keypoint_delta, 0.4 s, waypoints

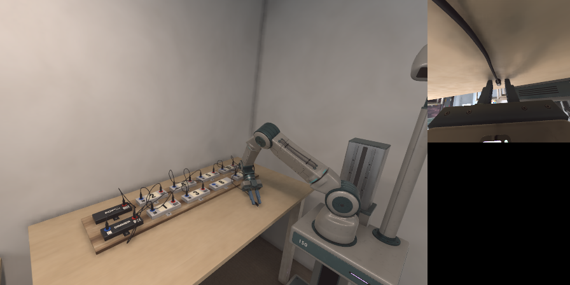R 262 631 965, 21 65 -73, 96 -1 27, 26. Base. Camera 646, 1 30 96, 100 -4 0

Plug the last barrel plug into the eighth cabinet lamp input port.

R500500500504501501495501498 B500500500
